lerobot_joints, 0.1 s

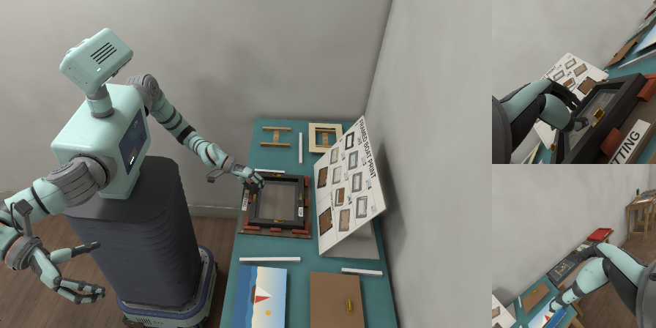R joints -66 55 103 130 120 -64 104, 238 -504 432, 78 44 -44, 45 -89 -7, 81, tips 13 -10 103, 18 89 104, 3 90 105. L joints 19 20 -39 118 0 -63 59, 477 36 68, 55 -19 -81, -77 26 -58, 25, tips 13 -18 104, 18 -56 105, 3 -56 105. Torso joints 282. Base. Camera 583 -790 1017, -12 70 -70, 99 12 -4
{"right_j1.pos": -66.2, "right_j2.pos": 54.8, "right_j3.pos": 102.7, "right_j4.pos": 129.6, "right_j5.pos": 120.1, "right_j6.pos": -64.2, "right_j7.pos": 104.0, "right_grip.pos": 100, "right_thumb_x.pos": 12.6, "right_thumb_y.pos": -10.3, "right_thumb_z.pos": 103.3, "right_index_x.pos": 17.8, "right_index_y.pos": 89.0, "right_index_z.pos": 104.3, "right_middle_x.pos": 3.4, "right_middle_y.pos": 89.6, "right_middle_z.pos": 105.3, "left_j1.pos": 19.1, "left_j2.pos": 20.4, "left_j3.pos": -39.1, "left_j4.pos": 118.2, "left_j5.pos": 0.1, "left_j6.pos": -62.7, "left_j7.pos": 58.7, "left_grip.pos": 31, "left_thumb_x.pos": 12.7, "left_thumb_y.pos": -18.4, "left_thumb_z.pos": 104.3, "left_index_x.pos": 18.3, "left_index_y.pos": -55.6, "left_index_z.pos": 104.9, "left_middle_x.pos": 3.3, "left_middle_y.pos": -55.7, "left_middle_z.pos": 105.3, "t1.pos": 282.3, "forward.pos": 0.0, "left.pos": 0.0, "turn_left.pos": 0.0}

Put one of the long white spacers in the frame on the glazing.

{"right_j1.pos": -66.2, "right_j2.pos": 54.9, "right_j3.pos": 102.8, "right_j4.pos": 129.6, "right_j5.pos": 120.1, "right_j6.pos": -64.2, "right_j7.pos": 104.1, "right_grip.pos": 100, "right_thumb_x.pos": 12.6, "right_thumb_y.pos": -10.3, "right_thumb_z.pos": 103.3, "right_index_x.pos": 17.8, "right_index_y.pos": 89.0, "right_index_z.pos": 104.3, "right_middle_x.pos": 3.4, "right_middle_y.pos": 89.6, "right_middle_z.pos": 105.3, "left_j1.pos": 23.6, "left_j2.pos": 22.2, "left_j3.pos": -35.8, "left_j4.pos": 121.9, "left_j5.pos": 14.5, "left_j6.pos": -73.1, "left_j7.pos": 57.0, "left_grip.pos": 27, "left_thumb_x.pos": 12.7, "left_thumb_y.pos": -22.4, "left_thumb_z.pos": 104.3, "left_index_x.pos": 18.2, "left_index_y.pos": -55.2, "left_index_z.pos": 104.8, "left_middle_x.pos": 3.3, "left_middle_y.pos": -55.5, "left_middle_z.pos": 104.6, "t1.pos": 281.9, "forward.pos": 0.1, "left.pos": 0.1, "turn_left.pos": 0.0}
